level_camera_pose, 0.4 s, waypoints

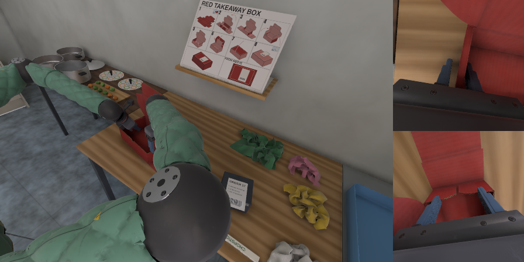R -115 595 563, 0 100 0, -67 -1 -74, 78. L -270 650 736, 31 83 47, 72 11 -68, 27. Base. Camera 1475, 5 66 75, 100 -8 0
R471649391500600500433499426078 L433662434531583547572511432027 B500500500

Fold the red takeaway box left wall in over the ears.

R471649391499600500433499426079 L434664433536584540573501432000
